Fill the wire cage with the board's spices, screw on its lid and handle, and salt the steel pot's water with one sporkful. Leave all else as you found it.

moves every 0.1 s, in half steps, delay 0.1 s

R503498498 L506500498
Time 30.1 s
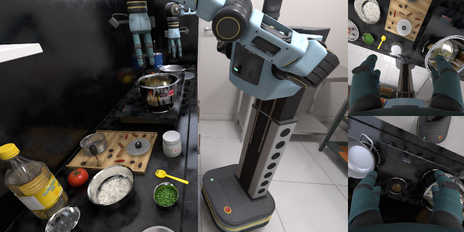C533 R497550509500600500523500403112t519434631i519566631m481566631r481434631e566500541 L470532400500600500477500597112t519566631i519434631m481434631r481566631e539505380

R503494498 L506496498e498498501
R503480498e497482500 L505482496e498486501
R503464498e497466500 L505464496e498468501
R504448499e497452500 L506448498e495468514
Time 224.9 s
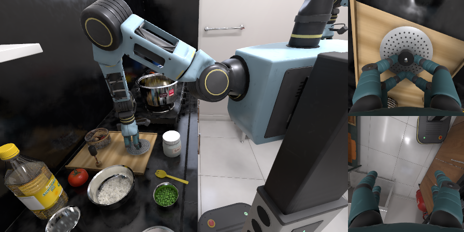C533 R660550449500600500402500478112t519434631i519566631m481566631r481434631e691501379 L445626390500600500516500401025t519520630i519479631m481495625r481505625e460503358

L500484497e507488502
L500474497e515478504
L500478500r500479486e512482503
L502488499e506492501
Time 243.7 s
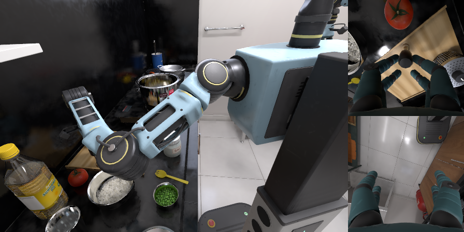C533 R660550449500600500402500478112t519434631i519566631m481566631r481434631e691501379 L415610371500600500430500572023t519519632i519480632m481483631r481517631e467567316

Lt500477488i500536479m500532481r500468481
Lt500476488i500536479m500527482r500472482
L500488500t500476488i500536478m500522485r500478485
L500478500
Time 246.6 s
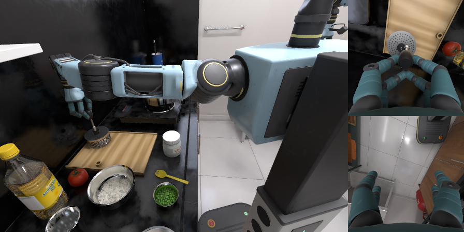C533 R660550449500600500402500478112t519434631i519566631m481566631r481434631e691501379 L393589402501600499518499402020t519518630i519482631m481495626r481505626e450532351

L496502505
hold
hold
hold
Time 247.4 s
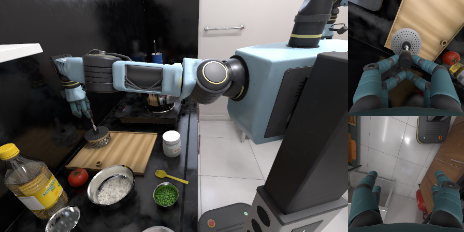C533 R660550449500600500402500478112t519434631i519566631m481566631r481434631e691501379 L392590404500600500534500406020t519518630i519482631m481495626r481505626e450531354

L502510499
L502508499
L502508499
hold
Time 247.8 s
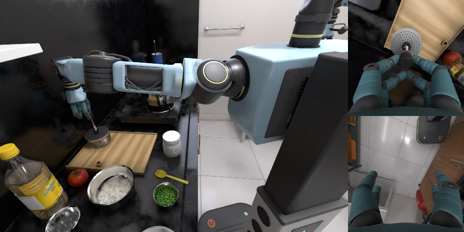C533 R660550449500600500402500478112t519434631i519566631m481566631r481434631e691501379 L392592404499600500534501406019t519518630i519482630m481495626r481505626e450531354

hold
hold
hold
hold
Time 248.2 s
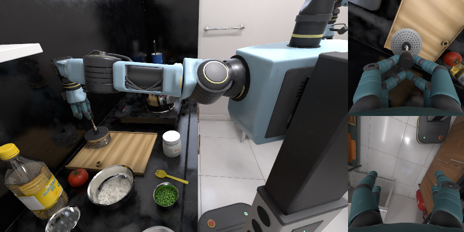C533 R660550449500600500402500478112t519434631i519566631m481566631r481434631e691501379 L392592404499600501534501406019t518518630i519482630m481495626r481505626e450531354

L500508503500528500500
L499508508500560500500
L501508514500594500500
L503508518500616500500
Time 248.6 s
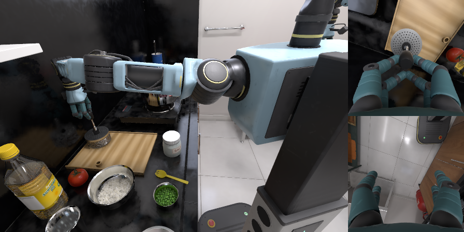C533 R660550449500600500402500478112t519434631i519566631m481566631r481434631e691501379 L392592405500600501519501402019t518518630i519482630m481495626r481505626e450531355

L507508520500630503500
L509508518500634503500
L514508515500636500500
L517508512500636500500
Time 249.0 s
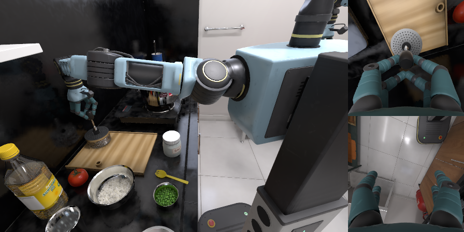C533 R660550449500600500402500478112t519434631i519566631m481566631r481434631e691501379 L393592408500600501445501416019t518518630i519483630m481495626r481505626e451530358

L519508508500634500500
L521508504501634502500
L522508499500634500500
L522508493500636500500
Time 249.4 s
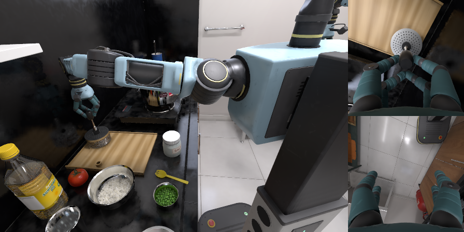C533 R660550449500600500402500478112t519434631i519566631m481566631r481434631e691501379 L396592411501600500401501486019t519518630i519482630m481495626r481505626e451530358

L520508490502636499500
L518508484502636499500
L514508482502634499500
L512508479500634500500
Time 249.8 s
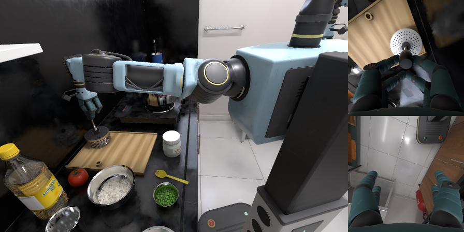C533 R660550449500600500402500478112t519434631i519566631m481566631r481434631e691501379 L400592409500600500424500565019t519518630i519482630m481495626r481505626e450531352

L506508478499636498500
L502508476499636498500
L498508477500636497500
L493508478500636497500
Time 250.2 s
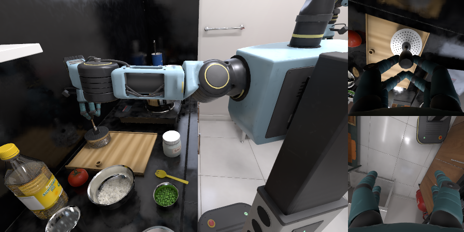C533 R661550449500600500402500478112t519434631i519566631m481566631r481434631e691501379 L402592406500600499499501600019t519518630i519482630m481495626r481505626e450534347

L489508478499636498500
L486508481499634498500
L482508486499634498500
L480508490499636498500
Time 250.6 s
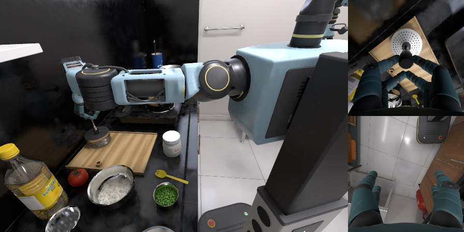C533 R660550449500600500402500478112t519434631i519566631m481566631r481434631e691501379 L400592402499600499575501567019t518518630i519482630m481495626r481505626e450537345

L478508494499636498500e496494511
L479508498500632500500
L481508502500616500500
L485508504497594500500t500482493i500529485m500517490r500483489
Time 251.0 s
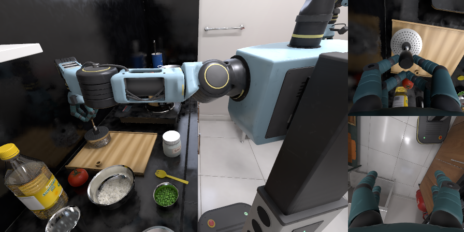C533 R660550449500600500402500478112t519434631i519566631m481566631r481434631e691501379 L396592401499600500599501489019t518518630i519482630m481495626r481505626e450536346

L491508502497558500500t500494498i500511496m500506497r500494497
L496508501498528501500t500501500i500499500m500499500r500501500
Lt500503500i500497500m500497500r500503500
Lt500505500i500495500m500495500r500505500
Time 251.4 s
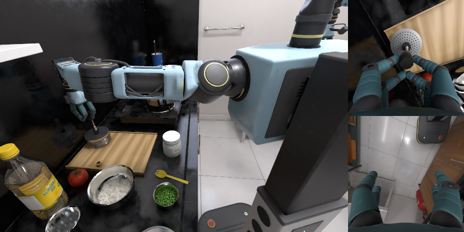C533 R660550449500600500402500478112t519434631i519566631m481566631r481434631e691501379 L395592402499600500585501448022t518519630i519481630m481494626r481506627e450534349

Lt500507501i500494501m500488503r500513503
Lt500508501i500496501m500486504r500514504
L503496498t500503501m500487504r500513504
L505494496500496500500t500499500m500491502r500508502
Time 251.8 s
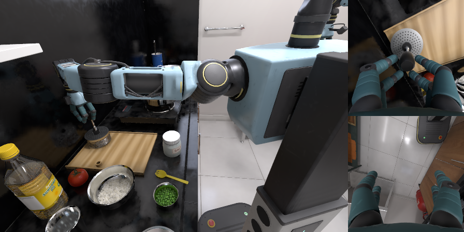C533 R660550449500600500402500478112t519434631i519566631m481566631r481434631e691501379 L394594402499600500585501447034t518526630i519476631m481484629r481516629e450534348

L508484497500472497500t500498500r500505501
L511474494500442497500
L516478495500408497500m500498500r500502500
L521488494500384500500
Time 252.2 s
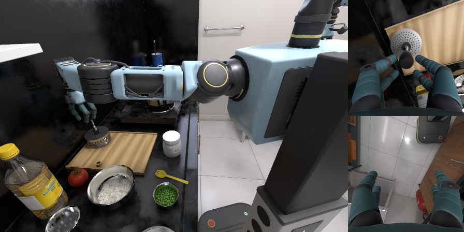C533 R660550449500600500402500478112t519434631i519566631m481566631r481434631e691501379 L395591401500600500592500462035t518526631i519475631m481476631r481524631e450534348

L522496499500372500500
L522498503500368500500
L520498507500366500500
L520500510500366500500
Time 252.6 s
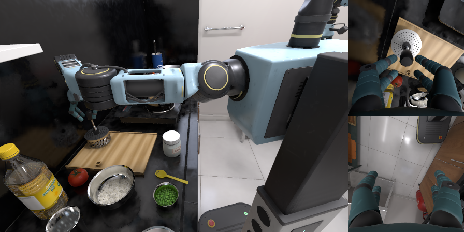C533 R660550449500600500402500478112t519434631i519566631m481566631r481434631e691501379 L398590401500600500593500537035t518526631i519475631m481475631r481525631e450537345

L515500514500366500500
L512498516500366500500
L507498520500366500500
L503498520500366500500e500484520
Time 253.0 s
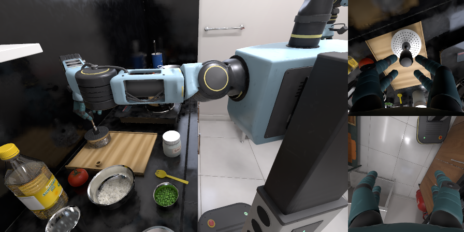C533 R660550449500600500402500478112t519434631i519566631m481566631r481434631e691501379 L401590404500600500534500594035t518526631i519475631m481475631r481525631e450536345

L499498518500366500500
L495498516500366500500
L489498516501366502500
L487498512501366502500
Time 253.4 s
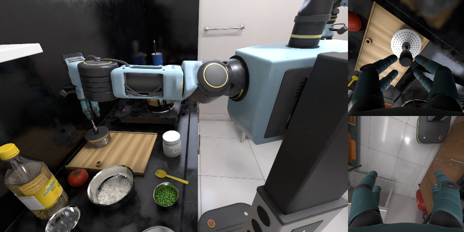C533 R660550449500600500402500478112t519434631i519566631m481566631r481434631e691501379 L401590408500600500451501587035t518526631i519475631m481475631r481525631e450533349

L484498509500366500500
L482498506500366500500
L481498502500366500500
L480498497501368502500
